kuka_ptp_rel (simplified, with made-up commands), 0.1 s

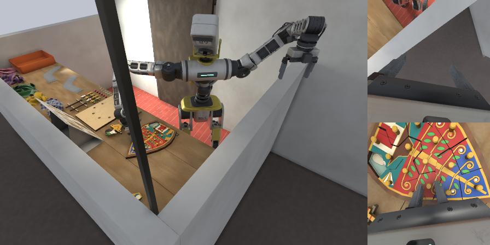R joints 68 106 -113 106 -67 48 -109, 191 -447 40, 0 38 -92, 100 -1 0, 28. L joints -13 138 35 79 136 -109 19, 377 339 539, 0 0 -100, 0 100 0, 110. Torso joints 468. Base. Camera 1135 -212 960, -75 5 -66, 8 100 -1

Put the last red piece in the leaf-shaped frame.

R: PTP_REL {A1 0.00, A2 0.30, A3 0.34, A4 0.25, A5 -0.12, A6 0.34, A7 0.15}
